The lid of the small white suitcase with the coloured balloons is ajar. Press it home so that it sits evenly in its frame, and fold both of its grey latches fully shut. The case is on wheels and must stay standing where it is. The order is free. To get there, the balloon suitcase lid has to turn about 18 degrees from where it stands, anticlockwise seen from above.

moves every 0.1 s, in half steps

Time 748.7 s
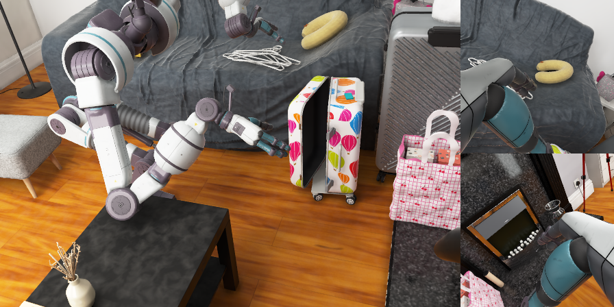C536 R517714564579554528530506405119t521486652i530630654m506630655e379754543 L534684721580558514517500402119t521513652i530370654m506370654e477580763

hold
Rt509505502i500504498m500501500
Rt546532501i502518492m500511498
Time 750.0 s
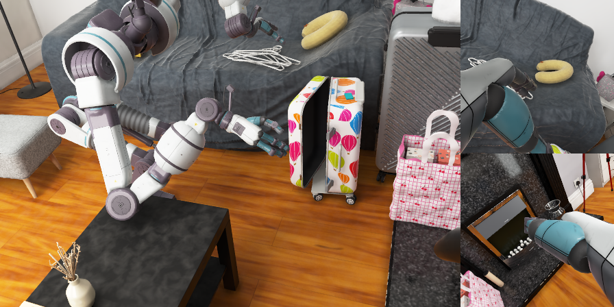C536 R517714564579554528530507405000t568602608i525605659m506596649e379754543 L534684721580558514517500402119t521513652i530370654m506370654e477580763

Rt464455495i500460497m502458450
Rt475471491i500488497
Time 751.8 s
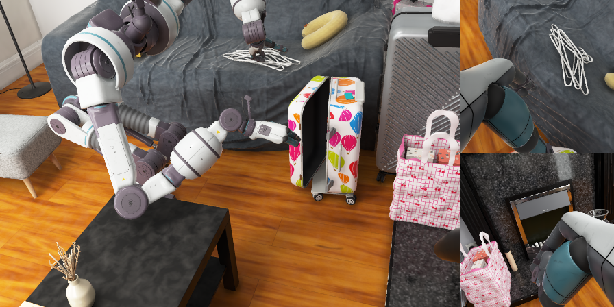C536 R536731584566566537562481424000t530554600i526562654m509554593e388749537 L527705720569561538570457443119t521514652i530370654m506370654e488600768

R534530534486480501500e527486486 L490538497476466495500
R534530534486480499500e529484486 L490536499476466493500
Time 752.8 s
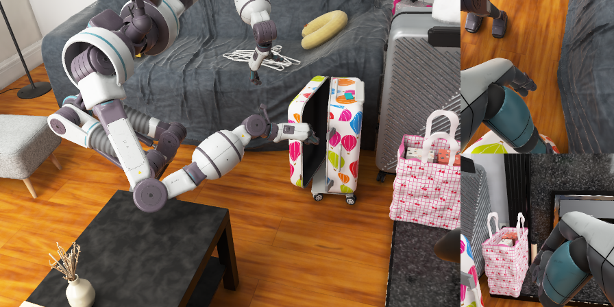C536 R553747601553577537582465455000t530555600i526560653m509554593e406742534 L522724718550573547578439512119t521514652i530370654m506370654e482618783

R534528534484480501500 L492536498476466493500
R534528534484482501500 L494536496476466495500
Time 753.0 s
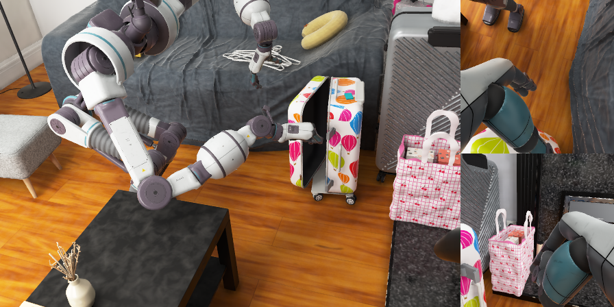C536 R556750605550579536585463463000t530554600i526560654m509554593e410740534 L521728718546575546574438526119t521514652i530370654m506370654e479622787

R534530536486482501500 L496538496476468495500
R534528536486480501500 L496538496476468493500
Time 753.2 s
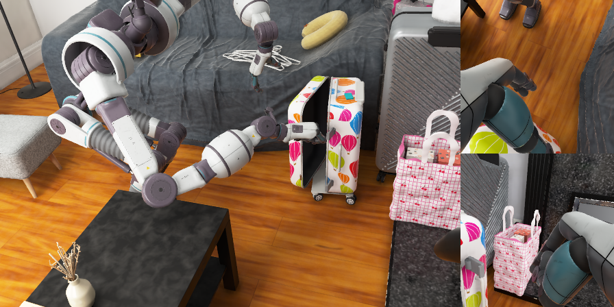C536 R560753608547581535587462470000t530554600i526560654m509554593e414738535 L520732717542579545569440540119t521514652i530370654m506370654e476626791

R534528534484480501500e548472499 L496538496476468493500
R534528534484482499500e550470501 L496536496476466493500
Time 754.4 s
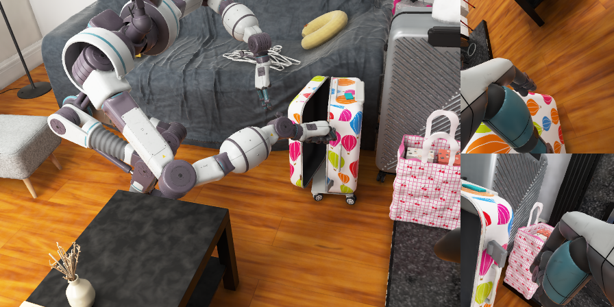C536 R570762619540587530591459495000t530554600i526560654m509554593e430730537 L519755713527593527511470595119t521514652i530370654m506370654e451653808

R502500500 L502538492476466493500
L504538492476466493500e465528512
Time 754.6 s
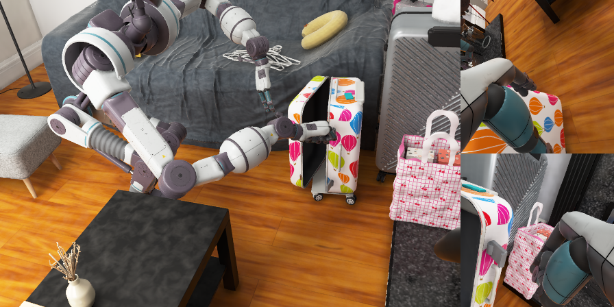C536 R570762619540587530591459495000t530554600i526560654m509554593e430730537 L519759712525594522499477597119t521514652i530370654m506370654e448656809

L502538492475466491500e468522510
L502538492475468491500e472520508
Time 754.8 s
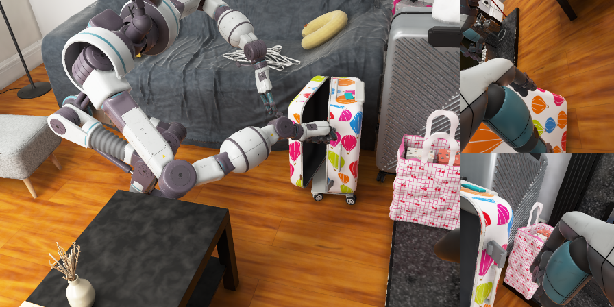C536 R571762619540587530591459495000t530554600i526560654m509554593e430729538 L519763711525595517487486598119t521514652i530370654m506370654e445658810

L502536492477470491500e472524508
L504532494480472493500
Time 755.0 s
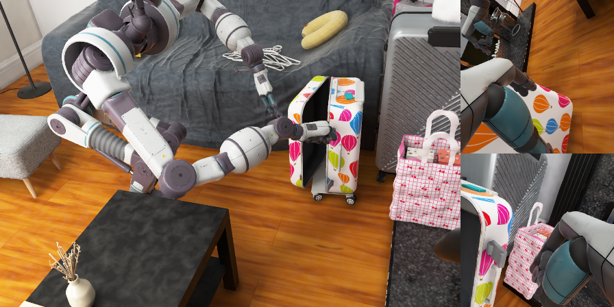C536 R571762619540587530591459495000t530554600i526560654m509554593e430730538 L519767710526596512476494597119t521514652i530370654m506370654e443660811

L502526494484476495500
L500522496488482497500
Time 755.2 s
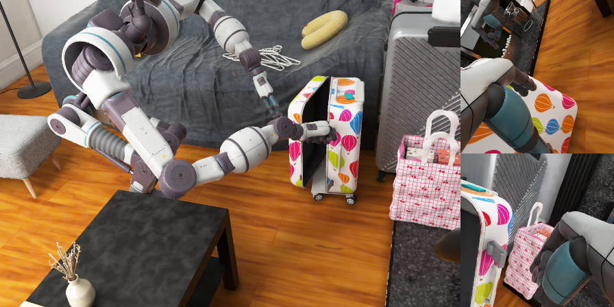C536 R571762619540587530591459495000t530554600i526560654m509554593e430729538 L519770709526596509467500594119t521514652i530370654m506370654e441663811

L500514496492490496500e480526503
Le490514501
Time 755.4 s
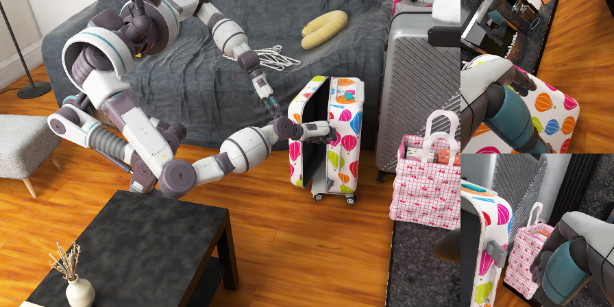C536 R571762619540587530591459495000t530554600i526560654m509554593e430730538 L519771709527596507463503593119t521514652i530370654m506370654e439666811

hold
hold
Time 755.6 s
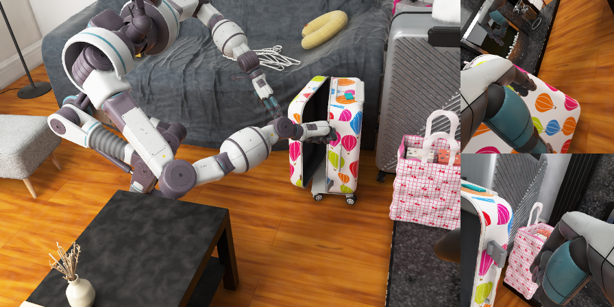C536 R571762619540587530591459495000t530554600i526560654m509554593e430730538 L519771708527596507463504593119t521514652i530370654m506370654e438667812

hold
R502502502 L504508496494492498500
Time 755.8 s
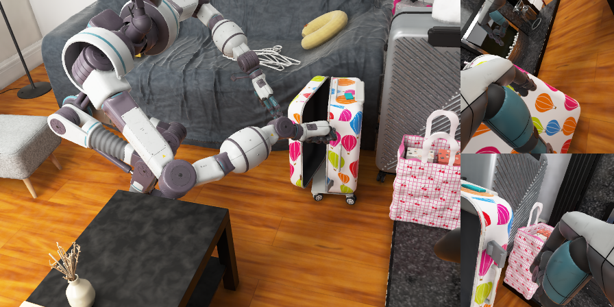C536 R571762619540587530591459495000t530554600i526560654m509554593e430730538 L519771708527596507463504593119t521514652i530370654m506370654e438667812

R508502504 L506516494490484497500
R512504507 L509526489484476495500
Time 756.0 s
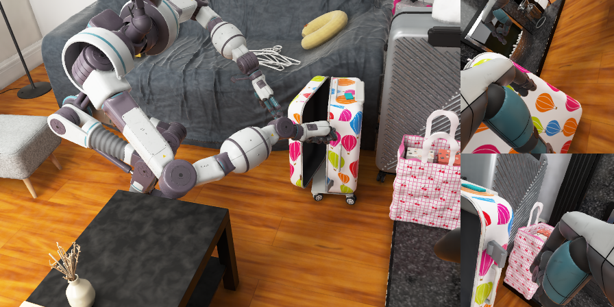C536 R571763620540587530591459495000t530554600i526560654m509554593e431730538 L520773708528596505458507591119t521514652i530370654m506370654e435672812

R517504509 L511534485480472495500
R521506511 L513538481478468493500
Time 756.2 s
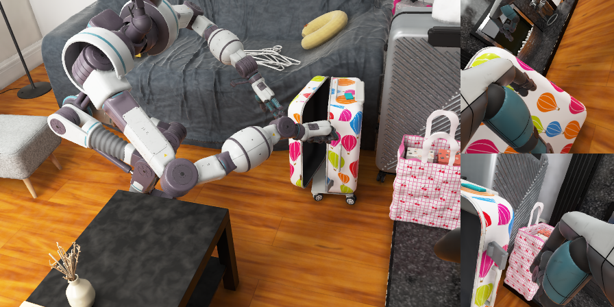C536 R573763620540587530591460495000t530554600i526560654m509554593e432730539 L521776706529596501450514585119t521514652i530370654m506370654e426685810

R525504513500498500500 L513538481478468493500
R525504513 L509536483480470493500
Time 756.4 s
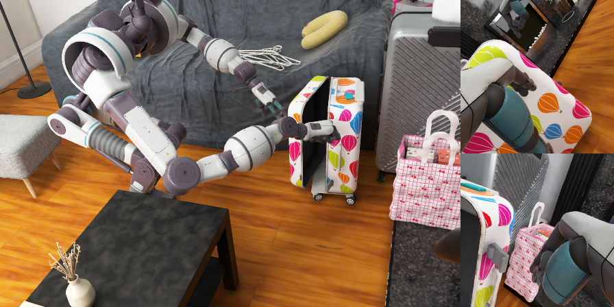C536 R575764622540587530591460496000t530554600i526560654m509554593e434729541 L522780704530595497441521578119t521514652i530370654m506370654e416700806

R523504511 L511530483482472493500
R521506513 L521522477484476495500
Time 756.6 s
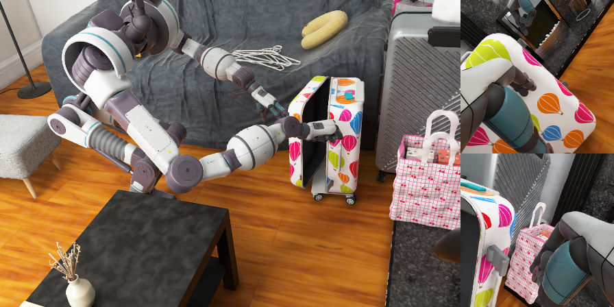C536 R578764623540587530591460496000t530554600i526560654m509554593e436729543 L524783702533594494434528570119t521514652i530370654m506370654e408713799

R523506515 L530514466486478495500
R525506513 L534510456484476495500
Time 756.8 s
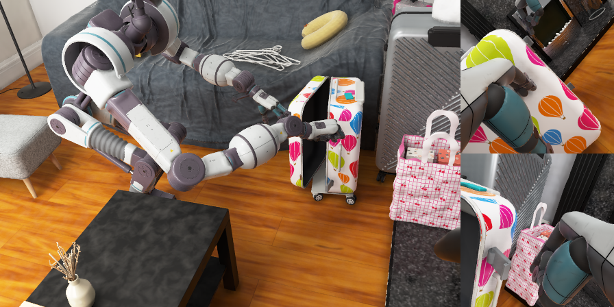C536 R580765624540587531591460496000t530554600i526560654m509554593e438728545 L527784698534593491430532564119t521514652i530370654m506370655e404723793

R523506515500498500500 L529510446482472495500
R519504517e521490515 L531510442480468493500
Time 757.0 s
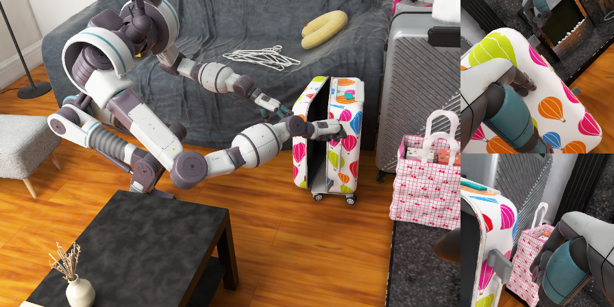C536 R582765626539587531591460497000t530554600i526560654m509554593e440728547 L530785693537592488425537554119t521514652i530370654m506370655e399735782

R515506519 L535510442480468493500
R509506524 L537510448482470493500
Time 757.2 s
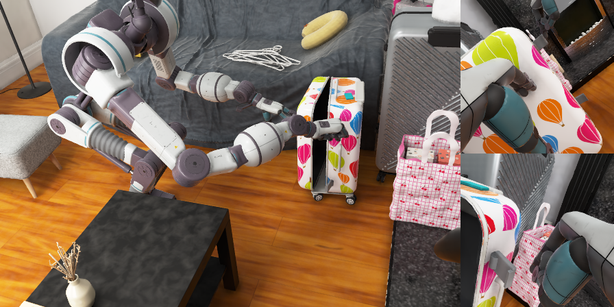C536 R584766628539587531591460497000t530554600i526560654m509554593e442727548 L533786687540590486420542543119t521514652i530370654m506370655e394747767

R505506526 L537508454486476495500m500499500
R501506522 L532504464492484496500
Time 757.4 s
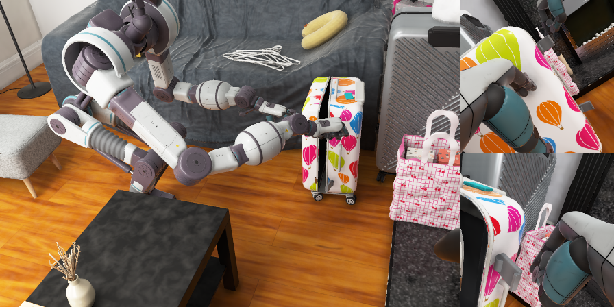C536 R585766630539587531591460497000t530554600i526560654m509554593e443728551 L537787682543589484417546533119t521514652i530370654m506370655e391754753

R497504518 L529500474
R483502517 L525500485
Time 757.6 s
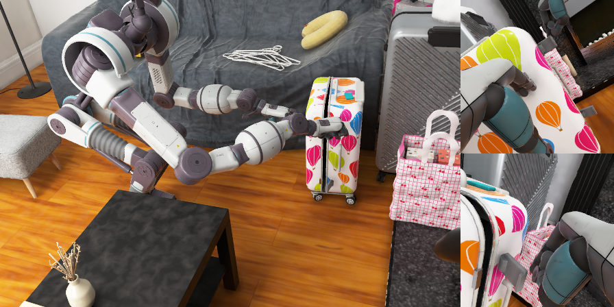C536 R584767632539587531592460497000t530554600i526560654m509554593e443728552 L540787679544588484417547530119t521514652i530370654m506370655e393758747

R469500516 L522500491m500498500
R465500514 L512500495
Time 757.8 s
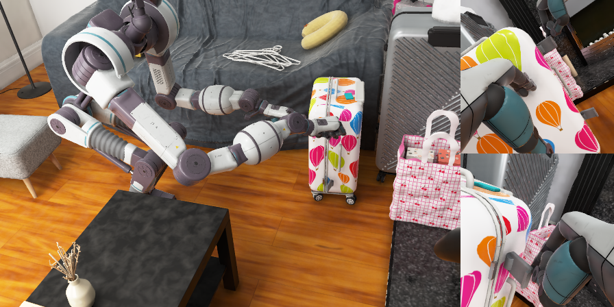C536 R581767634539587531591460497000t530554600i526560654m509554593e441730552 L543787678544588484417547530119t521514652i530370654m506371655e395758746

R467500514e481512491 Lm499497499
R471500518500498500500 Lm499496499
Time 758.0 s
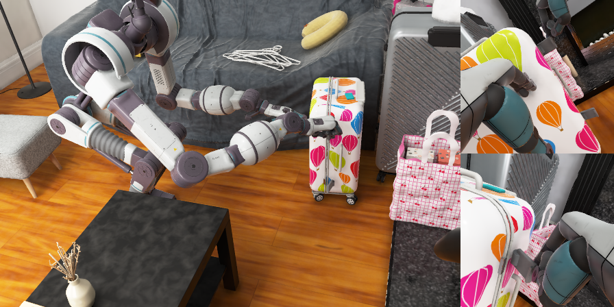C536 R578767635539587531591460497000t530554600i526560654m509554593e439732552 L543787677544588484417547530119t521514652i530370654m506372655e395758745

R475500519
R479500521 L502500502m499495499
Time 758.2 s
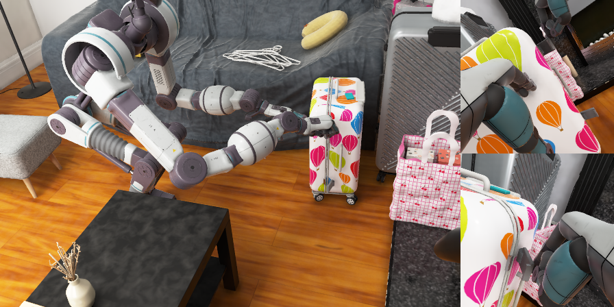C536 R576767637539587531591459498000t530554600i526560654m509554593e438733551 L543787677544588484417547530119t521514652i530370654m506372655e395758745

R483502521
R489502521
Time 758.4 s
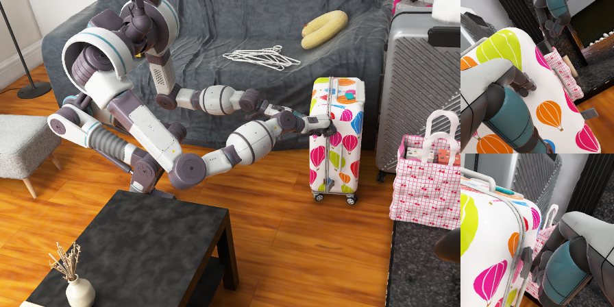C536 R574767639539587531591460498000t530554600i526560654m509554593e437734552 L543787677544588484417547530119t521514652i530370654m506371655e395758746

R493500518 Lm499495499
R497500514 Lm499495499
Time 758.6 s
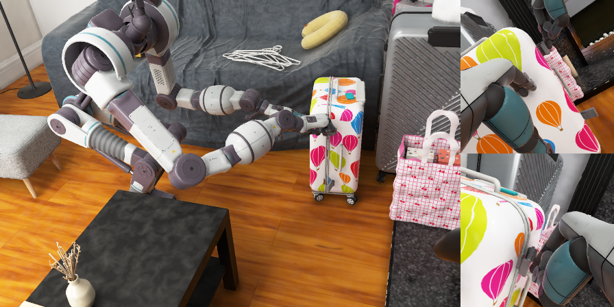C536 R573767641539587531591460498000t530554600i526560654m509554593e436735553 L543787677544588484417547530119t521514652i530370654m506371654e395758746

L500500500m498495499
R499504490 L492498502m499495499
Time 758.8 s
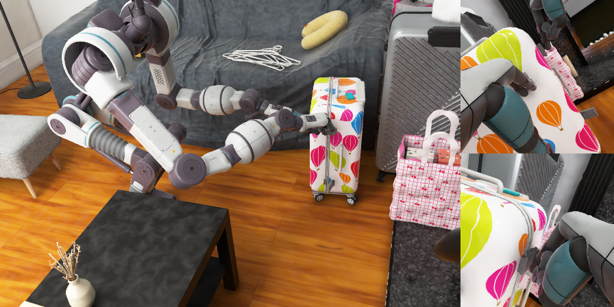C536 R573767642539587531591460498000t530554600i526560654m509554593e437735554 L543787677544588484417547530119t521514652i530370654m506370654e395758746

R500510470 L482494505m499495499
R503522450498500500500 L468490508
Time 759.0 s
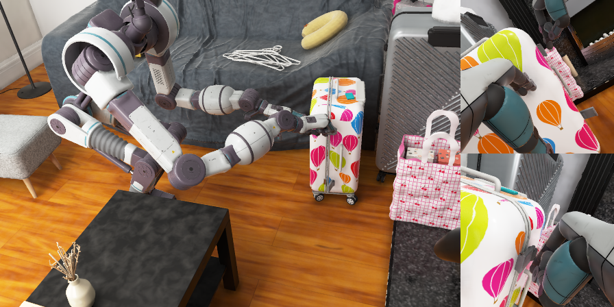C536 R573768639539587531591460498000t530554600i526560654m509554593e436735553 L542787678544588484417547530119t521514652i530370654m505366654e394758746

R507536442e490488467 L460486508m501502501
R511562447498498502500e495494480 L449484513m501504501
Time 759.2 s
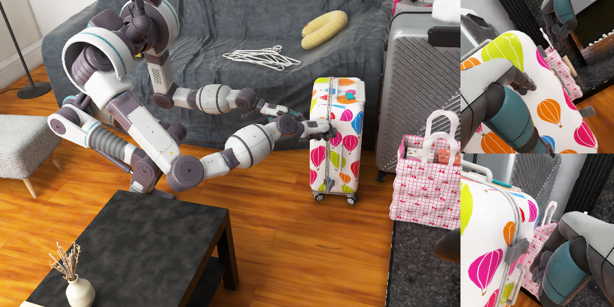C536 R573771634539587530591460498000t530554600i526560654m509554593e435734550 L538785679544588484417547530119t521514652i530370654m505366654e390757747

R518586461498498502500e498504504 L443480513
R521602477e503512526 L437482516
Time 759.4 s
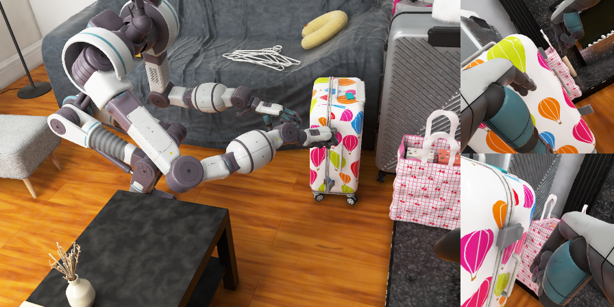C536 R575779630538588530592461499000t530554600i526560654m509554593e435734549 L532783680544588484417547530119t521514652i530370654m506369654e384756749

R523604483498498500500e508514538 L439480513
R523606489496498500500e513514547 L443482513
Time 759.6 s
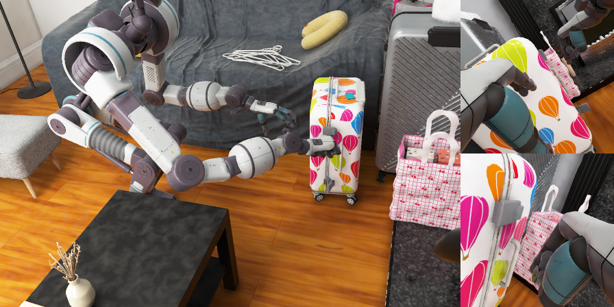C536 R577790628537588530592461500000t530554600i526560654m509554593e435735553 L526781682544588484417547530119t521514652i530370654m506370654e378753750

R524606491 L451484511
R522598493498500500500 L460488508
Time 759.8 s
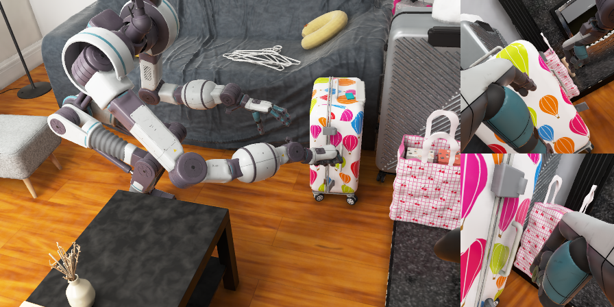C536 R580801626537588529592461501000t530554600i526560654m509554593e437736558 L520780683544588484417547530119t521514652i530370654m506370654e373751752

R518588493498500502500 L472490506
R514570493496500500500 L484496505
